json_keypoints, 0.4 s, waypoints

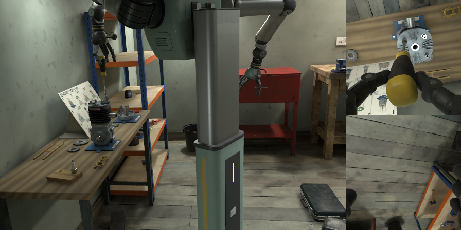R 95 -635 202, 26 5 -96, 62 76 21, 117, tips 0 -68 145, 23 67 147, 0 67 147, -23 67 147. L 547 39 442, 0 0 -100, -31 95 0, 24, tips 0 21 144, 23 -78 145, 0 -21 146, -23 -78 145. Base. Camera -784 1034 596, 64 -72 -27, -76 -65 -5
{"right": {"points": [62.9, -640.6, 317.4, 52.3, -686.7, 187.5, 136.9, -582.4, 216.2], "thumb": [0.0, -68.3, 145.1], "index": [23.0, 66.6, 147.1], "middle": [0.0, 66.7, 146.7], "ring": [-23.0, 67.1, 146.8]}, "left": {"points": [547.2, 39.7, 561.7, 539.9, 60.3, 441.7, 553.6, 18.6, 441.8], "thumb": [0.0, 20.9, 144.4], "index": [23.0, -77.7, 144.6], "middle": [0.0, -20.7, 145.8], "ring": [-23.0, -78.1, 145.2]}, "base": [0.0, 0.0, 0.000]}

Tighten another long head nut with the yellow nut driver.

{"right": {"points": [62.1, -639.9, 317.7, 51.2, -686.4, 187.6, 136.5, -581.3, 216.6], "thumb": [0.0, -69.2, 145.1], "index": [23.0, 65.9, 147.2], "middle": [0.0, 66.5, 147.1], "ring": [-23.0, 66.2, 146.8]}, "left": {"points": [544.3, 43.8, 562.0, 551.7, 54.5, 441.8, 535.8, 29.3, 442.2], "thumb": [0.0, -4.2, 133.8], "index": [23.0, -78.5, 144.5], "middle": [0.0, 18.2, 124.7], "ring": [-23.0, -77.7, 145.3]}, "base": [0.0, 0.0, -0.001]}
